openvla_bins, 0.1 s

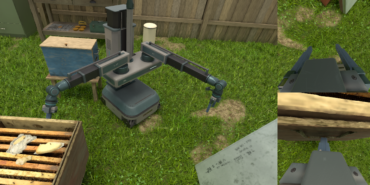R -602 219 1125, -21 97 13, -98 -21 0, 0. L 586 129 1396, -5 76 64, -73 41 -55, 80. Camera 1436, 5 -77 -64

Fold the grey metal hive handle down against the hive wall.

128 128 128 128 128 128 0 128 128 128 128 128 128 255
